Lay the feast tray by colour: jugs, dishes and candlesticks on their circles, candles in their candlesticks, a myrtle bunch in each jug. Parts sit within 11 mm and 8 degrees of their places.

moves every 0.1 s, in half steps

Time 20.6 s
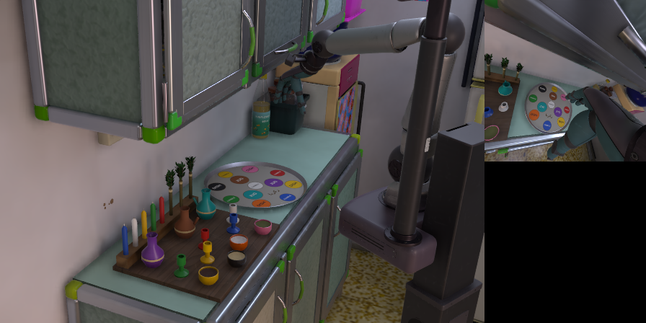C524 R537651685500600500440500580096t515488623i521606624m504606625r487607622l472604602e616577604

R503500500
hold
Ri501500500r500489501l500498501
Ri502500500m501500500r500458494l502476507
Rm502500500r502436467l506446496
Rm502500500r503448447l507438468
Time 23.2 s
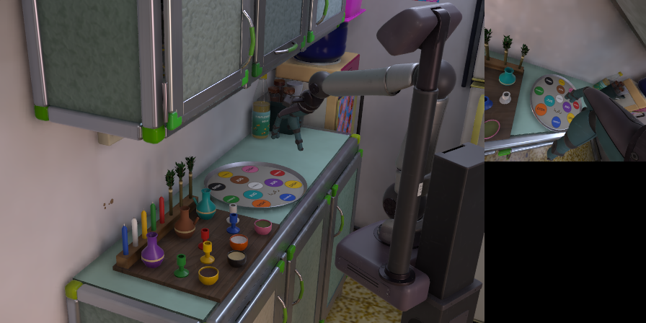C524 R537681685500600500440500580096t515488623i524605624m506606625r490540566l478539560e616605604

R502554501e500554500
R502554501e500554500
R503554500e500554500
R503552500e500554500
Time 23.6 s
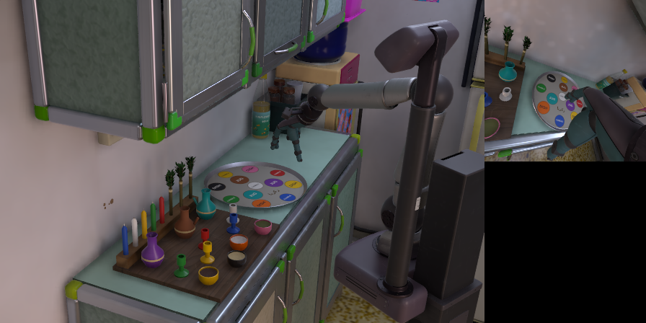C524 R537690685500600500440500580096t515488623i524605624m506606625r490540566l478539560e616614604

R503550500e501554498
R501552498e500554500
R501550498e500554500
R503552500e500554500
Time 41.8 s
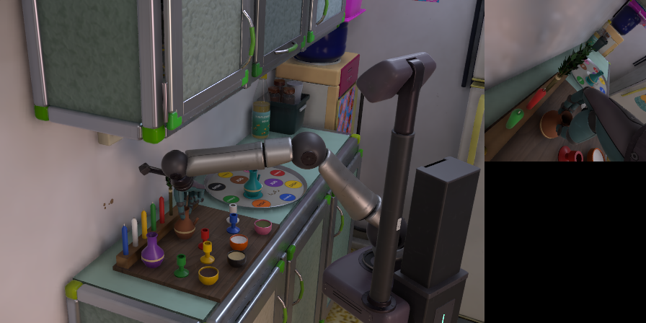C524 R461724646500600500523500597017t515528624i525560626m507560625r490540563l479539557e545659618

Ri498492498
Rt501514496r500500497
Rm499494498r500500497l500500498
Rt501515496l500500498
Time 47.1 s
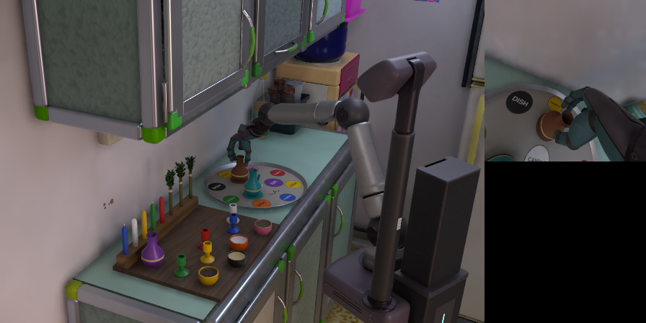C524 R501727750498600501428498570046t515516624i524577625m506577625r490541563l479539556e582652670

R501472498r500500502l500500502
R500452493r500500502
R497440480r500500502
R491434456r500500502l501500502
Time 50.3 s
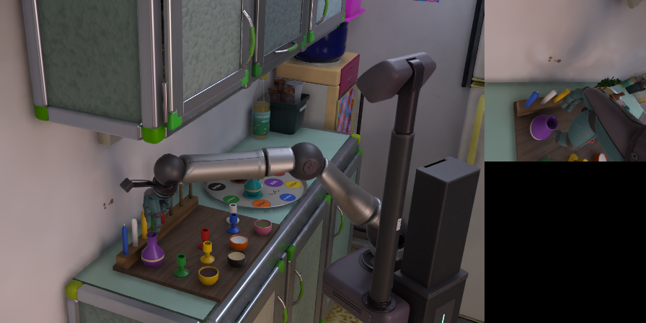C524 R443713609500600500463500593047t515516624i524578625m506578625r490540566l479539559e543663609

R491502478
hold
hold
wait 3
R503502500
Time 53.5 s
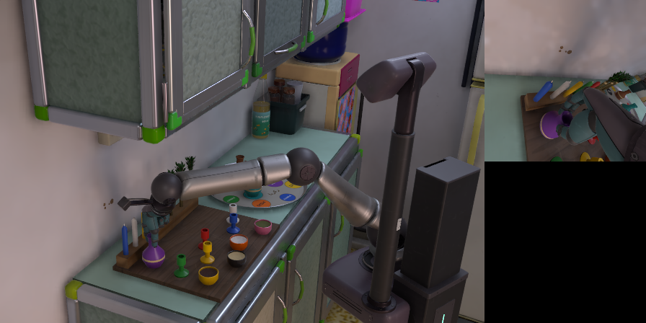C524 R442724607500600500462500593017t514528624i524559626m506561625r490540559l479540553e541666607

R505474504
R513454515
R527442531r500501499l500501499
R549438558
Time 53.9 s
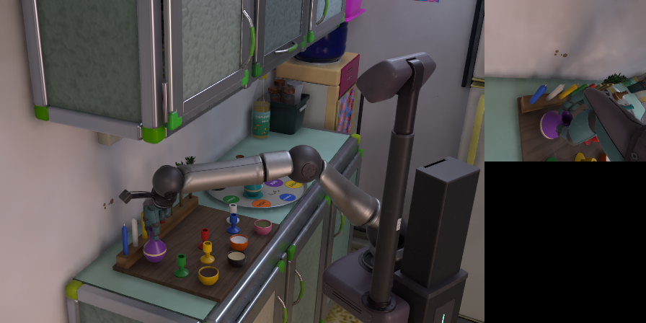C524 R444718609500600500462500593017t514528624i524559625m506561625r490541557l479540552e543663608

R568444579
R583452599r499502499l500501499
R588462605
R591470608
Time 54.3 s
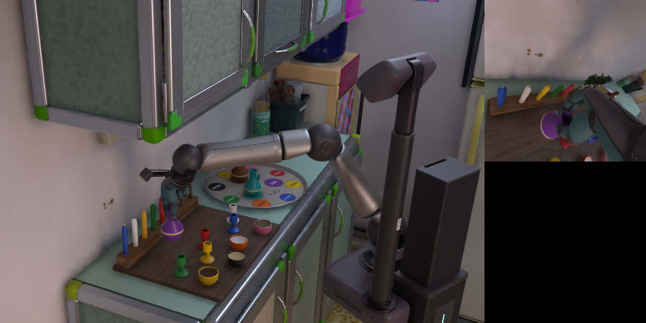C524 R455710624500600500462500593017t514528624i524559625m506561625r490543556l478542551e556650616

R590476609
R592480611
R592484611500502500500
R592488611
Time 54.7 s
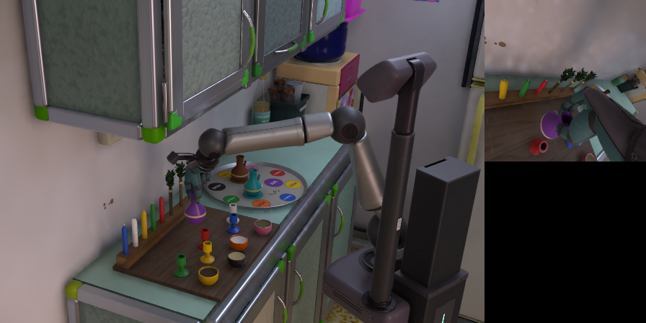C524 R470707643500600500462500593017t514528624i524559625m506561625r490543556l478542551e571641622

R592490611
R592492613
R589492614
R589494614
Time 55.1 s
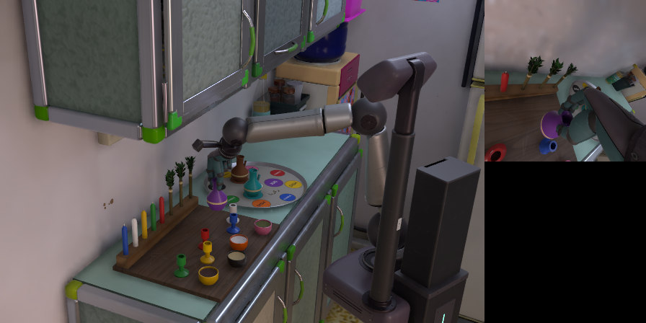C524 R485706661500600500463500593017t514528624i524559625m506561625r490543556l478542551e585637625

R588496612
R591498612
R592500611
R595500610
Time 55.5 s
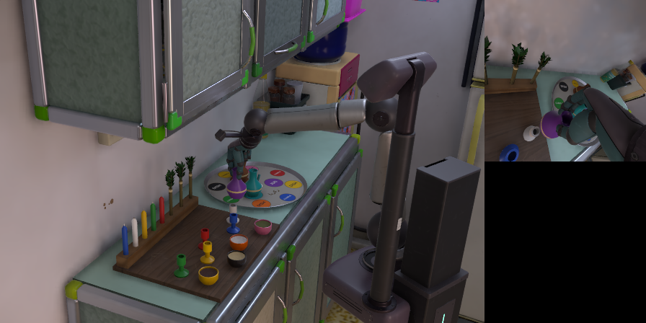C524 R500706680500600500463500593017t514528624i524559625m506561625r490543556l478542551e595635626

R596502609
R594502607
R594506607
R592510611
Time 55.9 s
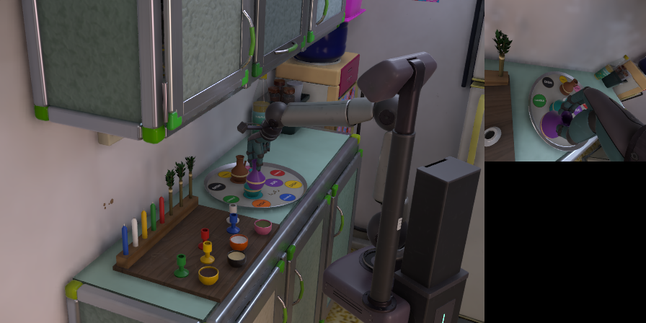C524 R516706698500600500463500593017t514528624i524559625m506561625r490543556l478542551e600634626

R586516614
R574524620
R562532623
R548538625
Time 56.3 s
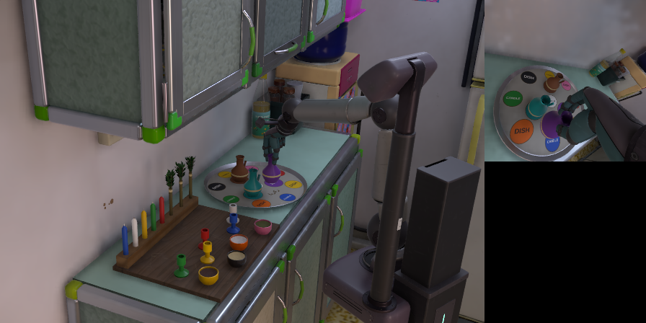C524 R528710718500600499463501593017t514528624i524559625m506561625r490543556l478542551e597635629

R534544624
R522546613
R513544598
R508534574
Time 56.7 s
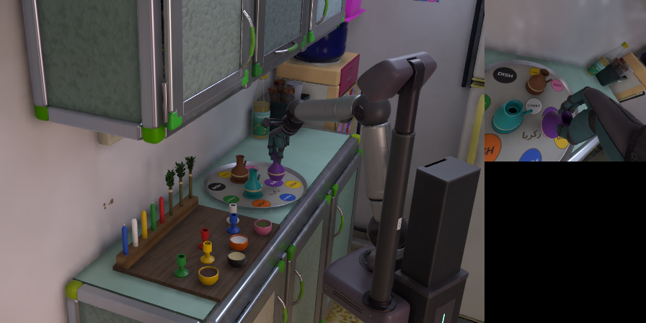C524 R533718738500600499463501593017t514528624i524559625m506561625r490543556l478542551e588638641

R504526554
R501516531
R501510516
R501504506
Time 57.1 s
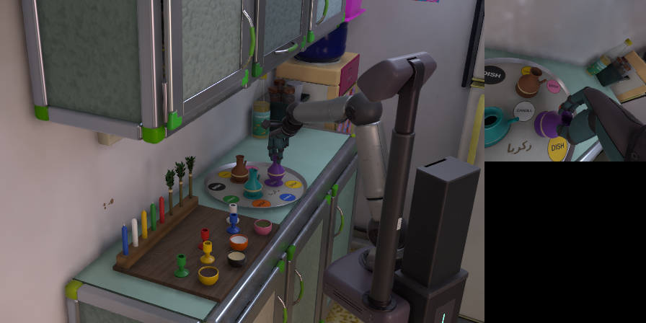C524 R533722745500600500463500593017t514528624i524559625m506561625r490543556l478542551e585640647

hold
hold
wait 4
R502502501
R498510503500500503500
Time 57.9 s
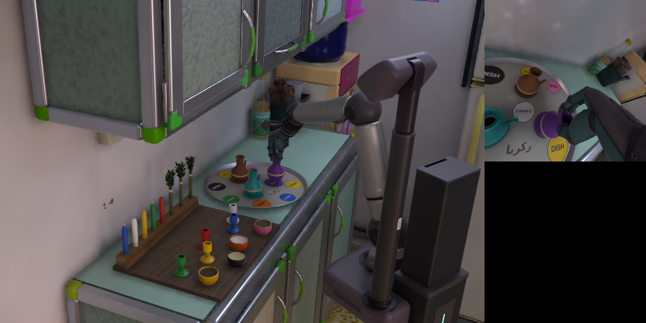C524 R533722745500600500463500593017t514528624i524559625m506561625r490543556l478542551e585640647

R496518505
R498522503
R500520500t501508498i499496499m500496499
R501512498t500501500i500499500m500499500
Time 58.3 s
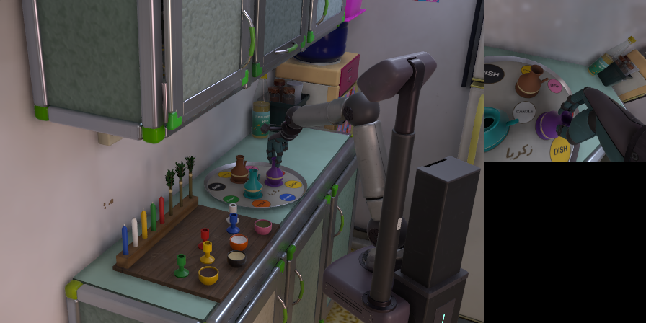C524 R532726746499600500463500593018t514527624i524559626m506561625r490543556l478542551e584641649

R501506498t500498500i500502500m500502500
Rt500496500i500504500m500504500
Rt500492500i501513500m500511500r500499502l500499501
Rt501487500i500517500m500515500r500498504l500498504
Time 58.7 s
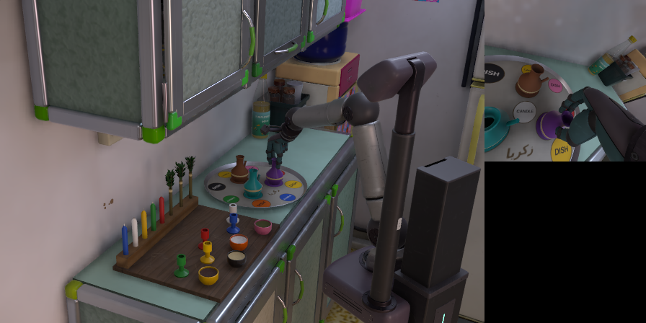C524 R532727746499600500463500593031t514521625i525567626m506568626r490543557l478541551e584641649

Rt501493500i499513500m500511500r501497505l501497504
Rr500499506l501499505
Rt500501500
R501496498r500500504l500500502
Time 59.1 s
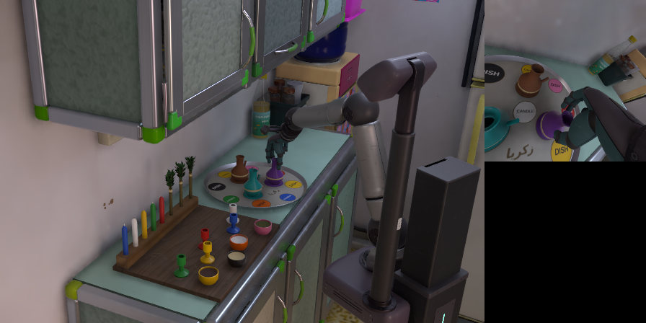C524 R532727746499600500463500593046t515516625i524577626m506576626r490541563l478540557e584641649

R501486498l500500502
R501472498r500500502
R502454491r500500502
R499442482l501500501
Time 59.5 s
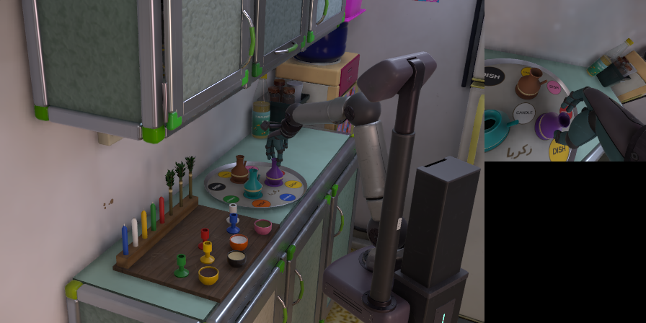C524 R532722745499600500463500593045t515516625i524577626m506576626r490541566l478540558e585641648

R497442458
R495452431l500500501
R489474399500502500500
R486492376t500496500i500504500m500505500
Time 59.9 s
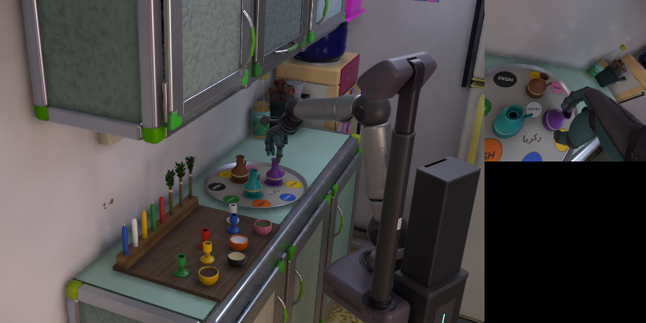C524 R531715736499600500463499593045t515516625i524577626m506576626r490540566l478539559e589637639

R483508364500504500500t500489500i500512500m500512500
R486518361t500489500
R484524359498504499500
R484526359498504499500
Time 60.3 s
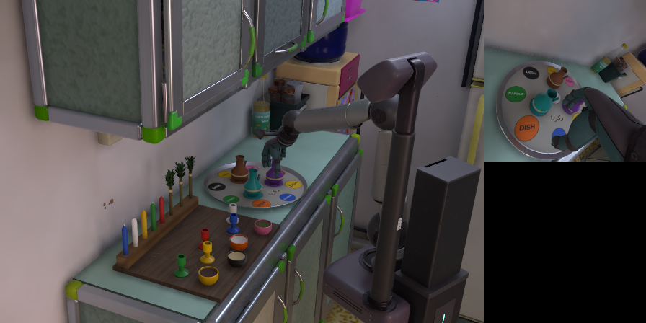C524 R527718710499600500466499594068t515506625i524589626m506588626r490540566l478539559e598634628

R484526359498506499500
R484528359
R486528361500504500500
R486528361500504500500
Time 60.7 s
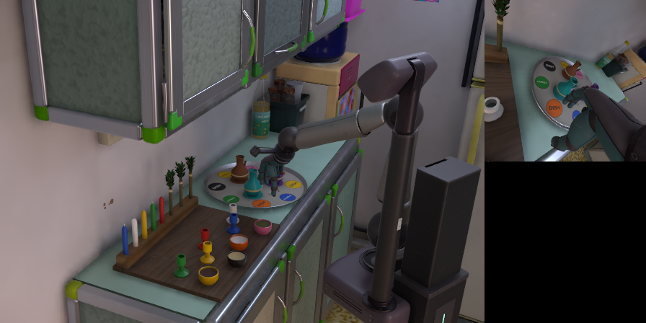C524 R524723686500600501468499595069t515505625i524589626m506588625r490540566l478539559e606634623

R485528362498504499500
R487528366498504499500
R488526380498504499500
R491524397
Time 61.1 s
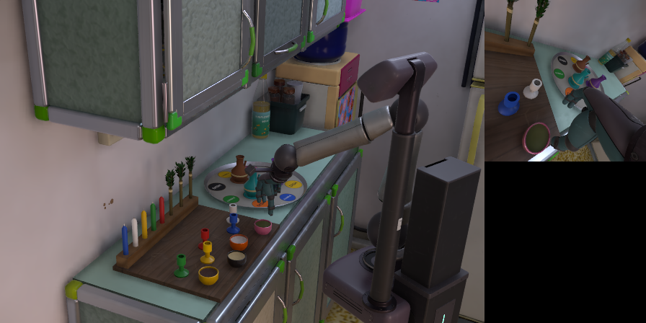C524 R522727665500600501470499595069t515505625i524589626m506588625r490540566l478539559e609634622

R493518424
R494514445
R498510466
R500508480
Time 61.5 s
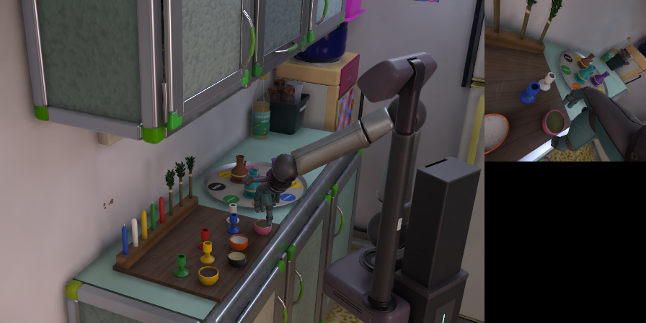C524 R520730655500600500471500596069t515505625i524589626m506588625r490540566l478539559e608634622

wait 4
R502498501
hold
hold
R502504501
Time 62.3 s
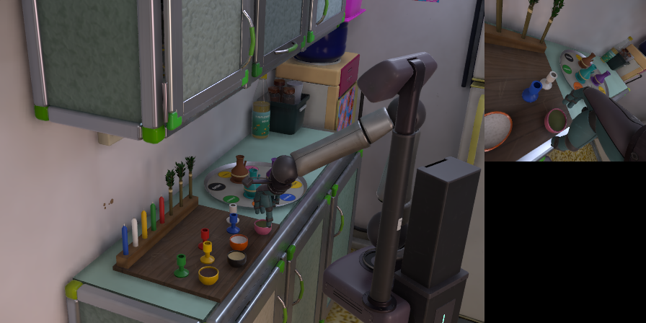C524 R520730655500600500470500596069t515505625i524589626m506588625r490540566l478540559e607634622

R500512503
R499524504500502500500
R499532504
R500534503t500510500i500491500m500489500
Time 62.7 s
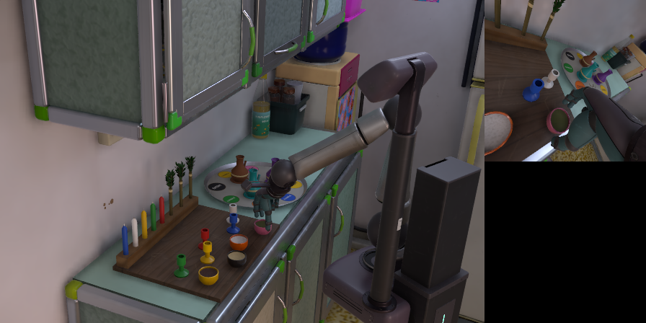C524 R520734655500600500471500596068t515505625i524589626m506588626r490540566l478539559e605634623

R502526501t500511500i500490500m500488500
R503516500t500504500i500497500m500495500
Rt500503500i500496500m500494500
Rt500498500i500495500m500499500
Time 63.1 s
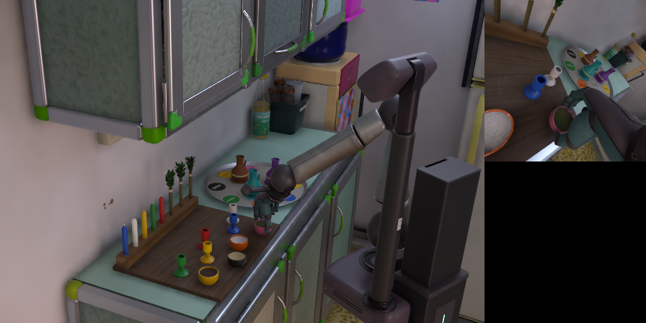C524 R520737655500600500471500596052t515513625i524581626m506578626r490540566l478539559e602634623

Ri500496500m500499500
Ri500494500
Rt500501499i500498499m500498499
Rt501507499i500496499m500496499r500500499
Rt501512499i500495499m500494499r500500497l501500497
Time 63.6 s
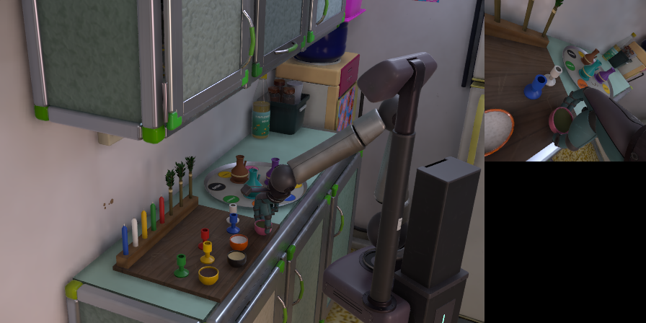C524 R520737655500600500471500596050t515511624i524576625m506577625r490540566l478539559e602634623

Rt501514499i499494499m500494499
Rr500500497
Rt501514499i499492499m500493499r500500497l501501498
Rr500500497l501501498
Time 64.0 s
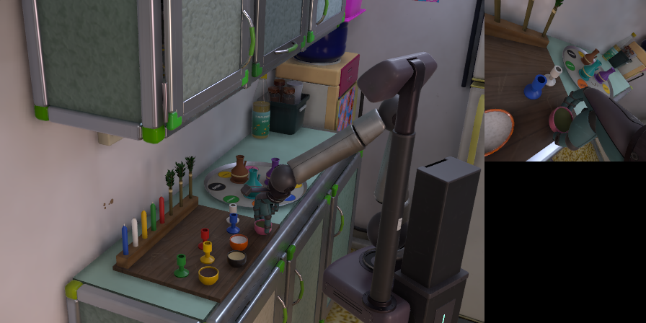C524 R520737655500600500471500596047t515513624i524576625m506576625r490540562l479540556e602634623

Rr500500497l500500498
Rm500493498r500500497l500500498
hold
R502488501r500501497l500501498
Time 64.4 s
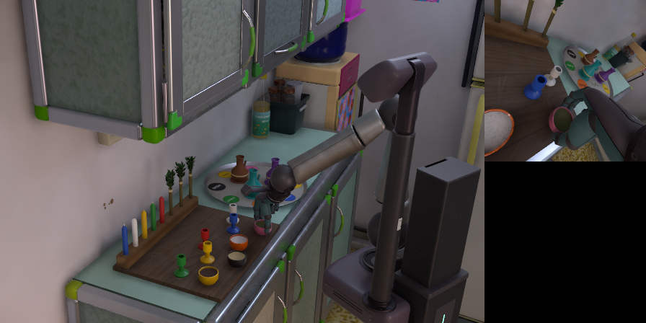C524 R520737655500600500471500596047t515513625i524575625m506575625r490540559l479540553e602634623

R502476504
R503454520499498502500
R504438541499496502500r499501499l500501499
R502430572500490500500
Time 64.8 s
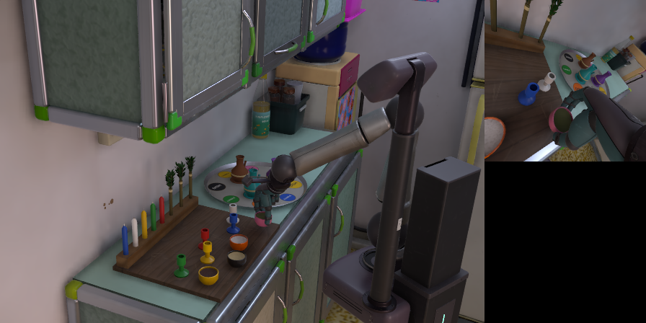C524 R520730659500600500470500595047t515513625i524575625m506575625r490541557l478542552e606634623

R501432597500484500500
R501442617500478500500r500501499l500500499
R501450627500474500500
R502456632502470501500
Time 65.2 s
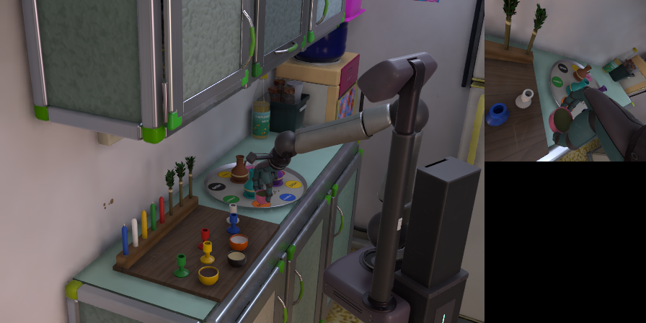C524 R520720678500600499458501591047t515513625i524575625m506575625r490542556l478542551e609634622

R501462634502468501500
R501466637502466501500
R501468637502464501500
R500472638502462501500
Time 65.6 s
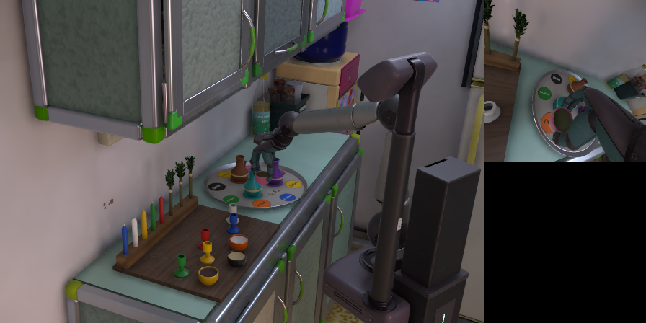C524 R520715701500600499441501581047t515513625i524575625m506575625r490542556l478542551e602634624

R498474637502460501500
R498482637502460501500
R498490637502460501500
R499500636502460501500
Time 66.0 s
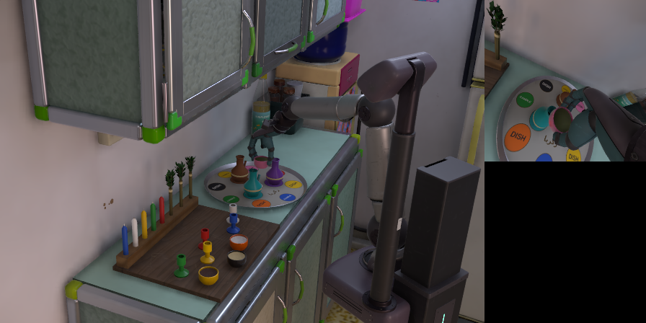C524 R519712724501600499425501566047t515513625i524575625m506575625r490542556l478542551e591636636

R499508636502460501500
R501516634502462501500
R499524633502464501500
R494536629502468501500
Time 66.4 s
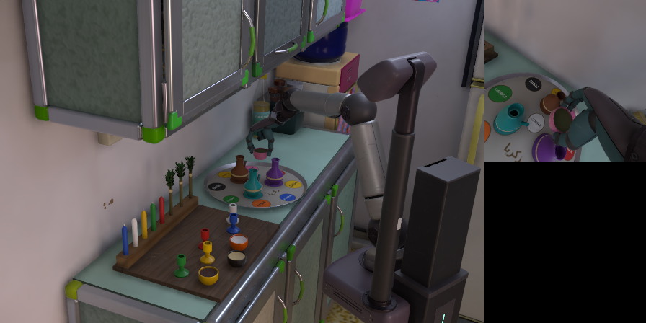C524 R519715747501600500412501548047t515513625i524575625m506575625r490542556l478542551e584644657

R488548624500470503500
R481560614500476503500
R476570600500480503500
R475570579502484501500
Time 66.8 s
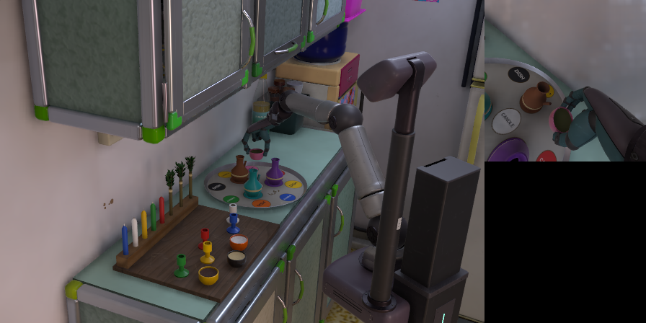C524 R515725766500600499406500535047t515513625i524575625m506575625r490542556l478542551e579660678

R477566560
R480552540502494501500
R486540525
R492524514
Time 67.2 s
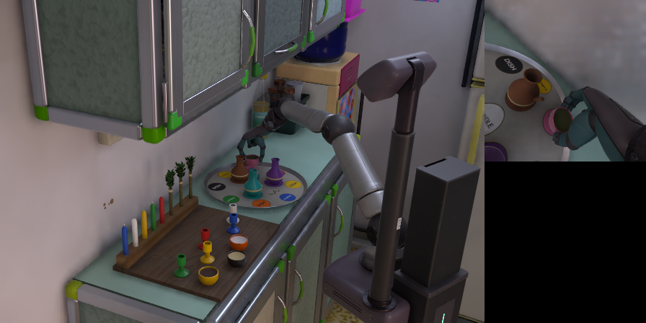C524 R512735773500600500405500531047t515513625i524575625m506575625r490542556l478542551e576672688

R498514506
R499504502
R500502500
hold
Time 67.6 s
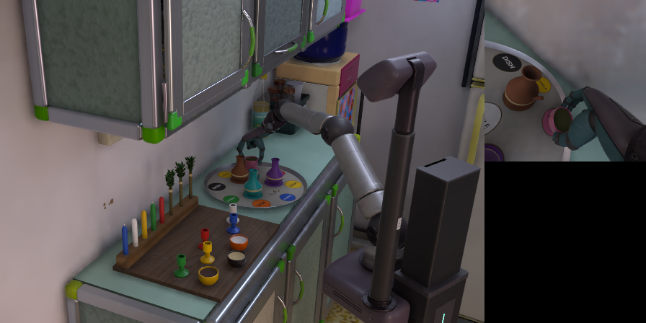C524 R511736774500600500405500531047t515513625i524575625m506575625r490542556l478542551e576673689

hold
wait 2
R500506497
R495514496
R495520496
